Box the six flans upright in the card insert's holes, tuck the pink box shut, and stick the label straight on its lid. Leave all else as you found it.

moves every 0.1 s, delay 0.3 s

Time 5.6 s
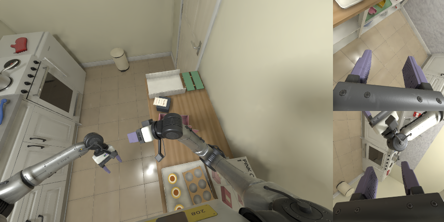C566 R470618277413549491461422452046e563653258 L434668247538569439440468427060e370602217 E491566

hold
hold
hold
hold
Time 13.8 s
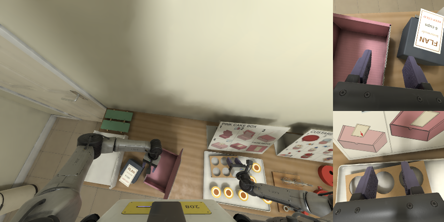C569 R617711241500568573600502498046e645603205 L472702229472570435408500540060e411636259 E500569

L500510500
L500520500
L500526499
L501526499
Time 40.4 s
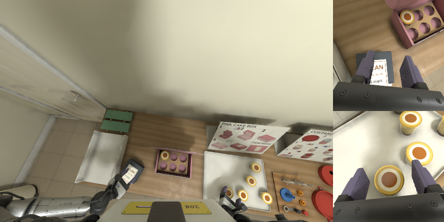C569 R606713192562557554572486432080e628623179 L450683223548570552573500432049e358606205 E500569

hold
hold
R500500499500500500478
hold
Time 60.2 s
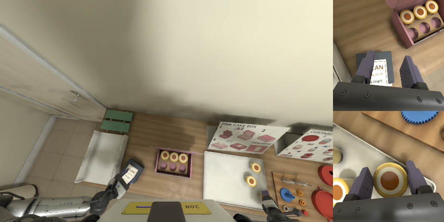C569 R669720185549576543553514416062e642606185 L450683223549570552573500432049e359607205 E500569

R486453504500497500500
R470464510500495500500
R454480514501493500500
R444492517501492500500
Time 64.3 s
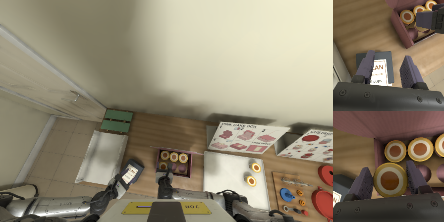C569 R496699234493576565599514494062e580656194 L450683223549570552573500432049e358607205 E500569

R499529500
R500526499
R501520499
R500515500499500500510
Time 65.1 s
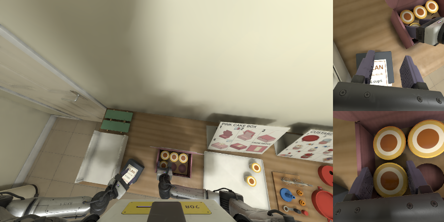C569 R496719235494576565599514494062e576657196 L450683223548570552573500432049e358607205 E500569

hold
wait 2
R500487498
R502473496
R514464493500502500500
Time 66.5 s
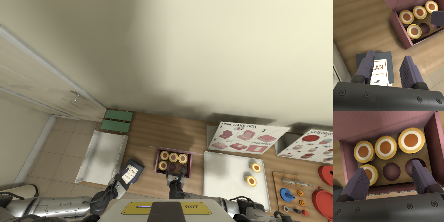C569 R518704227504577563598511481080e595650188 L450683223549570552573500431049e358606205 E500569

R558498488499510497500
R558499489499510497500e535473499
R558499490499511497500e533472502
R558500492498511497500
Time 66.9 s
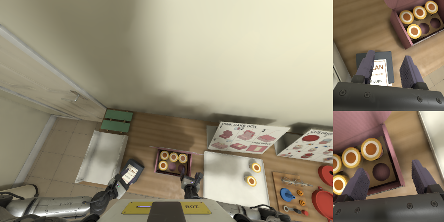C569 R542703222516579560594506467080e611640183 L450683223549570552573500431049e358606205 E500569

R558500492498511497500
R558501493498510497500
R558501493498510497500
R558501493498511497500
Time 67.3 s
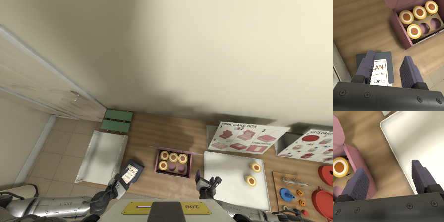C569 R566702218527579555588502453080e625629183 L450683223549570552573500431049e358606205 E500569

R558500493499511497500
R558500492498511497500
R558501493498510497500
R558501493498510497500
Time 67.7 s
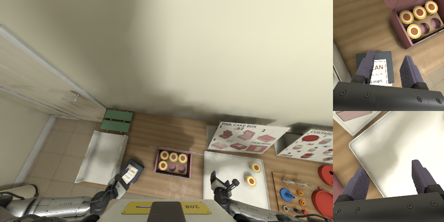C569 R590703215538579548580497441080e636616185 L450683223549570552573500431049e358606205 E500569

R558501493498511497500
R558500493498511497500
R557500493498510497500
R556500492498510497500
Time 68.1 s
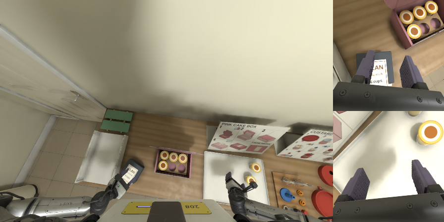C569 R614703212548578540571493430080e643604189 L450683223549570552573500431049e358606205 E500569

R551502494499510497500
R537508495499507498500
R521512497499504499500
R508510498
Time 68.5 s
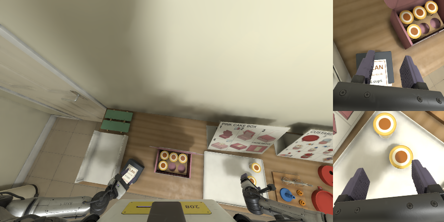C569 R637703209556577530559488420080e648595193 L450683223549570552573500431049e358606205 E500569

hold
hold
hold
R501509501
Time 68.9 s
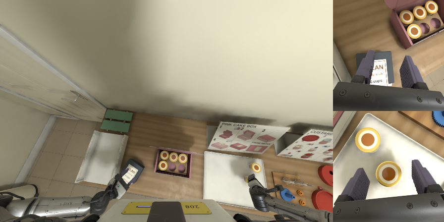C569 R648707207560576525553486416080e648595193 L450683223548571552573500432049e358606205 E500569

R502517502
R502523502
R503522502
R503520502
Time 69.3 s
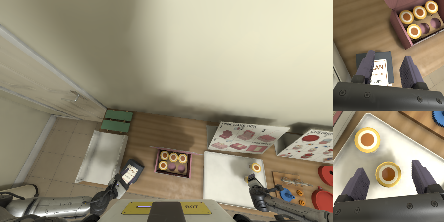C569 R649708208560576525553486416080e648596193 L450683223549570552573500432049e358607205 E500569

R502516502
R501509500
hold
R500500500
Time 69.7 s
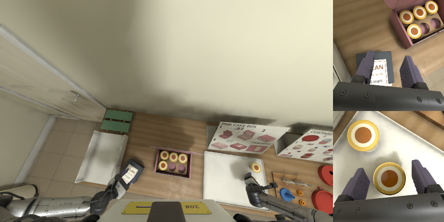C569 R650717209560576525553486416080e644604191 L450683223548571552573500432049e359607205 E500569

R500500500500500500478
hold
R500500500
hold
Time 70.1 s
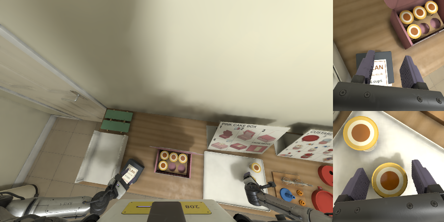C569 R650720209560576525553486416080e643606190 L450683223549570552573500432049e359607205 E500569

hold
hold
R500498500500500500493
R500487500
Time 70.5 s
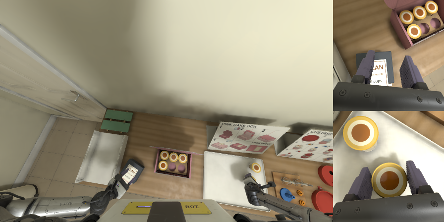C569 R650720209560576525553486416063e643606190 L450683223549570552573500432049e358607205 E500569

R499473500
R496459501
R489454501500498500500
R473463503500495500500
R457477505500493500500
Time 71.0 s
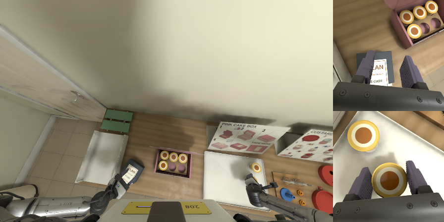C569 R650714209560576525553486416062e645601192 L450683223549570552573500432049e359606205 E500569

R446489506500492500500
R444495506500491499500
R444497506501490500500
R444497506501491500500e487529491
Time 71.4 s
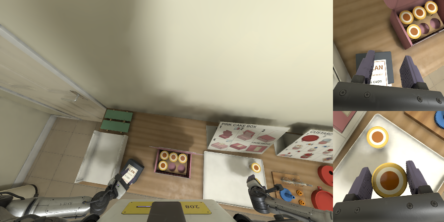C569 R640699210558576528557486419062e649591195 L450683223549570552573500431049e358607205 E500569

R444497506500491500500
R444497507500491500500
R443497506500491500500
R444497506500491500500
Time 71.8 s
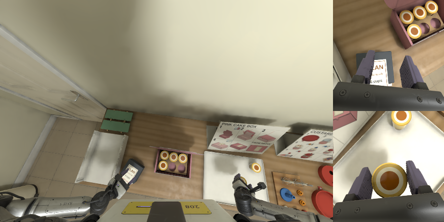C569 R617697212554576536567486427062e645601190 L450683223548571552573500432049e359607205 E500569

R444497506500491500500
R444497506500491500500
R443498507501491500500
R444499509500490501500
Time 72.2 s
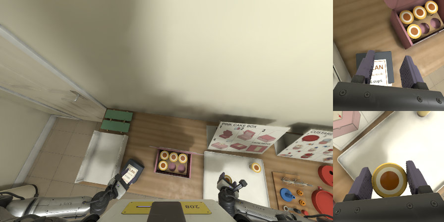C569 R593696215550576542576486436062e637615186 L450683223548571552573500432049e358606205 E500569

R445500510500489501500
R445502512500489500500
R445504513500488500500
R445505515500488500500e463529512
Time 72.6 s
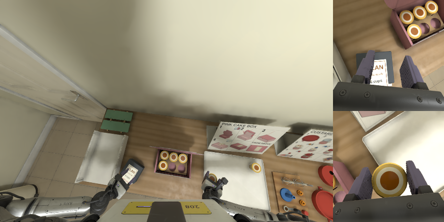C569 R570695218543576549584486447062e625629183 L450683223548571552573500432049e358606205 E500569

R447506516500488500500
R451507516500488501500
R461506512500490501500
R473504509500493500500
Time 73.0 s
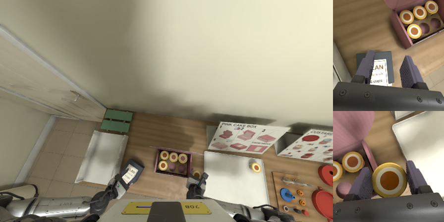C569 R547696223535576555591486462062e609642185 L450683223548571552573500432049e359606205 E500569

R486502505500496500500
hold
hold
hold
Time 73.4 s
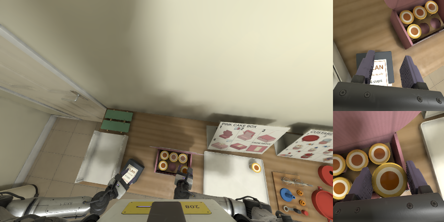C569 R531699228527576560596486475062e598649190 L450683223548571552573500432049e359607205 E500569

R500510500
R500521500
R500528501
R499530500
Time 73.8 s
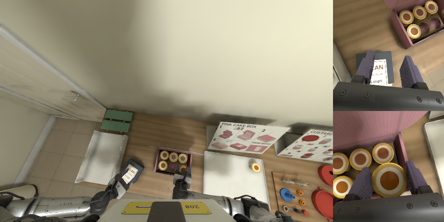C569 R529699229526576560596486476062e597650190 L450683223549570552573500432049e358607205 E500569

R499529500
R500526499
R501520500
R500515500500500500510
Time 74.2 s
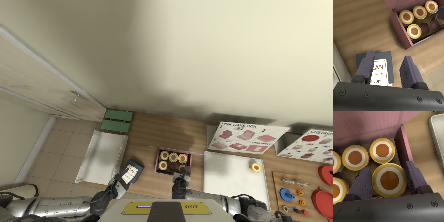C569 R529710229526576560596486476062e595651191 L450683223548570552573500432049e359607205 E500569

R499508500500500500506
hold
hold
hold
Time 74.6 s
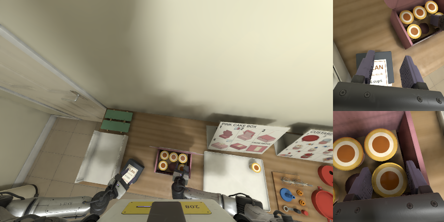C569 R529719229526575560596486476062e592652191 L450683223548570552573500432049e358607205 E500569

hold
hold
hold
R500487498
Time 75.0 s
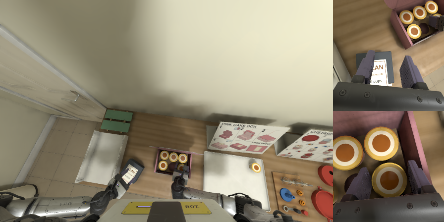C569 R529719229526576560596486476068e592652191 L450683223549570552573500432049e359607205 E500569

R502473496500501500500
R512465492500503501500
R525465489500506502512
R540475485501510503500e535481489
R549487483501512503500
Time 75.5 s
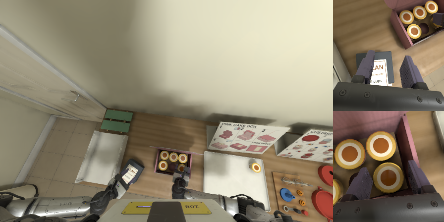C569 R530712228526576560596486475068e593651190 L450683223549570552573500431049e359607205 E500569

R554494484501513503500
R555496487501513503500
R556497491501512503500
R556498495501511503500
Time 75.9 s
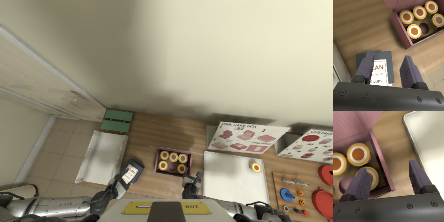C569 R546703222531577556592491462076e607644186 L450683223549570552573500431049e358606205 E500569

R556499500501509503500
R556500503501509503500
R556500505501508502500
R556500506500508502500
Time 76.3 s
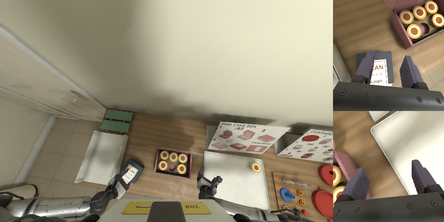C569 R569702218536578551585495447080e623631184 L450683223549570552573500431049e358606205 E500569

R555500506500508502500
R555500506501508502500
R555500506501508502500
R556500506500508502500
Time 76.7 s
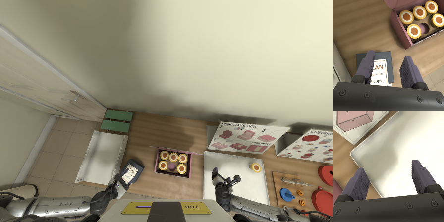C569 R592702221539579548578499438080e636617187 L450683223549570552573500431049e358606205 E500569

R556500507500508502500
R556501506500508502500
R555501506501508502500
R555500505500507502500
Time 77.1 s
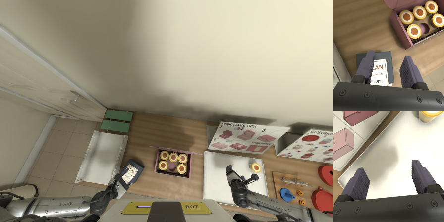C569 R615702223542579544570502429080e645603192 L450683223549570552573500431049e358606205 E500569

R555500505500507502500
R555500506500508502500
R553501506501508502500
R549502506501507502500
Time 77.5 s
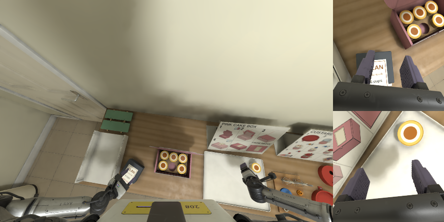C569 R638703226544581540562504422080e649592197 L450683223549570552573500431049e358606205 E500569

R535507503500505501500
R520512501500503501500
R507511500
hold
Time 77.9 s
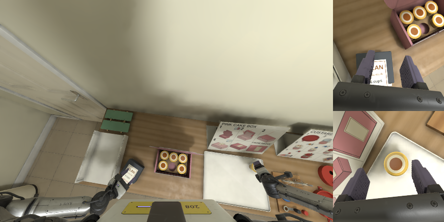C569 R660704228546581536554507416080e651586200 L450683223549570552573500431049e358606205 E500569

hold
hold
R500508501
R502517502
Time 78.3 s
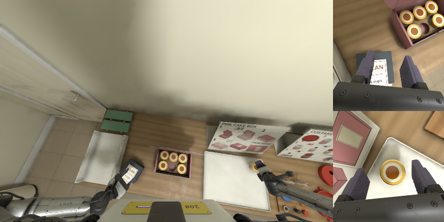C569 R663707228546582535552508415080e650589200 L450683223549570552573500432049e358606205 E500569

R502523502
R503523501
R503520501e493520500
R502516502e494516501
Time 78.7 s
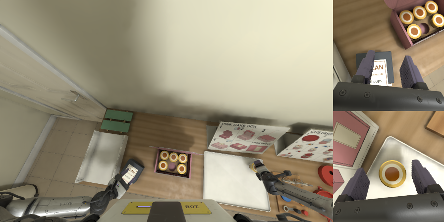C569 R663711229546582535552508415080e649592199 L450683223548571552573500432049e358606205 E500569

R501509502
hold
hold
R500499500500500500478
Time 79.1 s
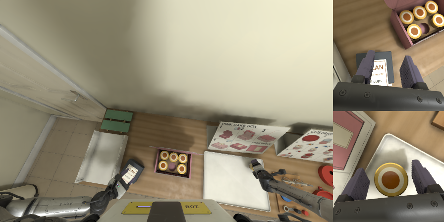C569 R664719230546582535552508415080e646600198 L450683223548570552573500432049e358606205 E500569

hold
hold
hold
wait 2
R500500500500500500492
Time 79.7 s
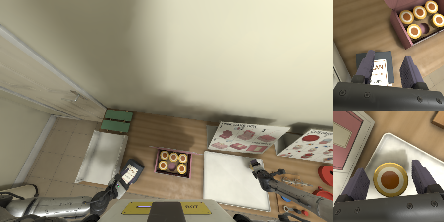C569 R664719229546582535552507415077e646601198 L450683223549570552573500432049e358606205 E500569

hold
R500498500
R500486500500500500504
R500471500
R496457500500499500500
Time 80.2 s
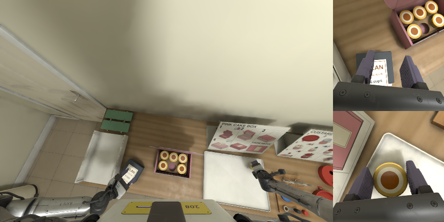C569 R664719229546582535552508415063e646601198 L450683223549570552573500432049e358606205 E500569

R486454499500496500500
R468464497500492500500
R452480496500488500500
R442492495500486500500
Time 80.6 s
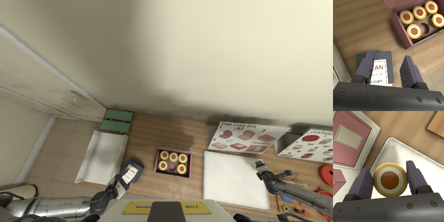C569 R663706229545582536553507416063e650591200 L450683223549570552573500431049e358606205 E500569

R440496495500485500500
R440497495500485500500
R440498495500485500500
R441498495500485500500
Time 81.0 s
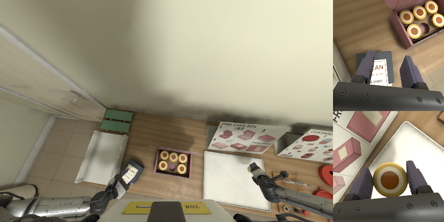C569 R643698228539582542566507426063e652583202 L450683223548570552573500432049e358606205 E500569

R441497495500485501500
R441497495500485501500
R440497495500485500500
R440498495501485500500
